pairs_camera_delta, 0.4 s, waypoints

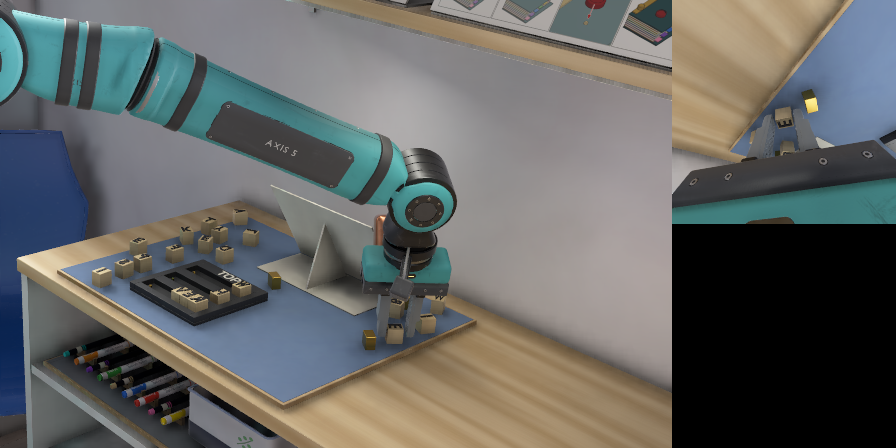R 81 138 1518, -9 80 59, -99 -3 -11, 27. Camera 1490, 7 -93 -36

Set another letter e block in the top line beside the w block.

position x=+1 y=-8 z=-3 rotation rx=+0.0 ry=-0.4 rz=-0.1 grip=-27
